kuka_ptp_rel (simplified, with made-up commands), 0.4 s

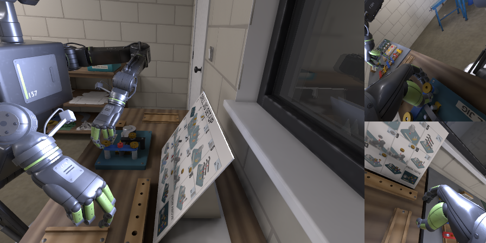R joints 115 70 -121 110 -111 53 -133, 503 -341 123, -1 0 -100, 100 0 -1, 50, tips 15 14 124, 24 79 125, 6 79 125, -10 41 66, -21 39 59. L joints 97 27 -105 112 107 -43 -25, 349 -35 91, -1 1 -100, 18 98 1, 31, tips 15 -24 124, 24 -69 125, 7 -70 125, -10 -41 61, -22 -40 56. Torso joints 424. Base. Camera 730 -585 478, -17 89 -43, 98 21 6

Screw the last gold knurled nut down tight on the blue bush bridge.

R: PTP_REL {A1 0.14, A2 -0.13, A3 0.07, A4 -0.03, A5 0.17, A6 0.20, A7 -0.03}
L: PTP_REL {A1 4.10, A2 0.71, A3 -3.90, A4 10.40, A5 -33.05, A6 1.94, A7 53.19}
L: GRIP(30.9)
L: SET_ring({ring_x 0.1, ring_y -0.5, ring_z 3.3})
L: SET_little({little_x 0.5, little_y 0.0, little_z 2.9})
SET_torso({t1 -1.3})
